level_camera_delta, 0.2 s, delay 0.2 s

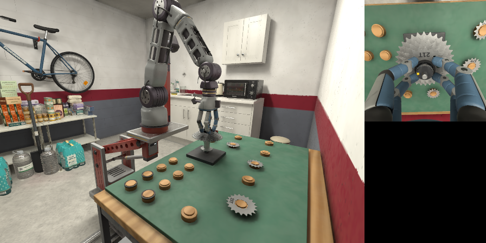R 119 214 719, 1 100 0, 61 0 79, 25, tips 18 -20 147, 18 21 146, -18 21 146, -18 -20 146. Camera 359, 0 24 97, 100 -1 0

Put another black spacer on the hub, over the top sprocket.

R500502500500500500503t500498500i500502500m500502500r500498500
